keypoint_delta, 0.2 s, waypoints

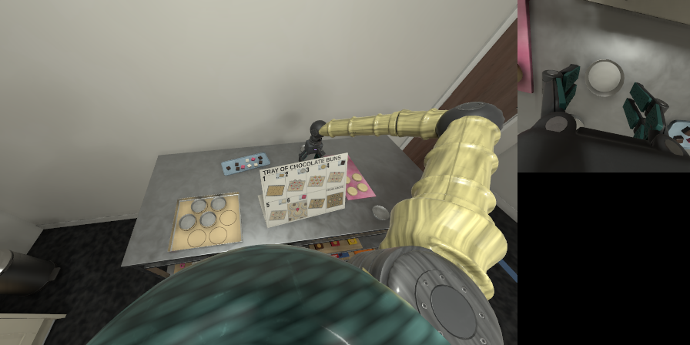R 299 751 717, 0 100 0, -99 0 -14, 84. Base. Head -20 50. Camera 1626, 0 77 64, 100 0 0

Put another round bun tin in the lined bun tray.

R500508500509499502489500500 B500500500 E501500
